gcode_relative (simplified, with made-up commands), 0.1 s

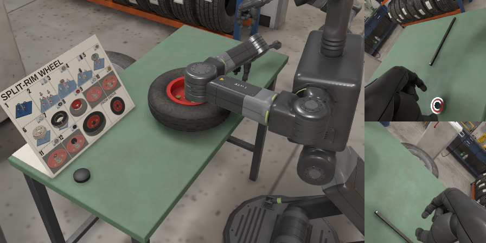R 369 -420 167, 0 1 -100, 100 0 0, 10, tips 15 29 124, 15 64 125, 6 43 74, -10 41 66, -21 39 60. L 325 -221 56, 0 0 -100, -71 71 0, 30, tips 15 -16 124, 15 -78 125, 6 -43 74, -10 -40 67, -22 -39 59. Base. Camera 42 1039 940, 29 -69 -66, -92 -39 0

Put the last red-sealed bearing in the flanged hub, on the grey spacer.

T1 G91 G1 X0.0 Y0.0 Z0.0 A0.0 B0.0 C0.0 S9.8
T2 G91 G1 X-0.2 Y0.4 Z-7.0 A0.0 B0.0 C0.0 S30.2
